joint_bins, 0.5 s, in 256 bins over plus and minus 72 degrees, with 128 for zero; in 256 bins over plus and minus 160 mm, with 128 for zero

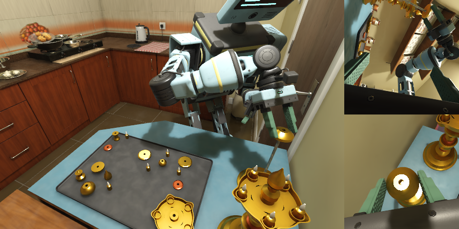R joints 113 41 -66 107 -126 93 62, 621 -207 261, 64 -4 -77, -7 -100 -1, 57. L joints 9 10 -31 130 -102 25 -154, 348 -37 122, 53 -82 21, 2 26 96, 110. Torso joints 380. Base. Camera 858 -633 578, -77 31 -56, 38 93 -1

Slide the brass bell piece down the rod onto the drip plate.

115 131 122 131 116 117 133 108 128 128 128 128 128 128 128 255 128 128 128 128
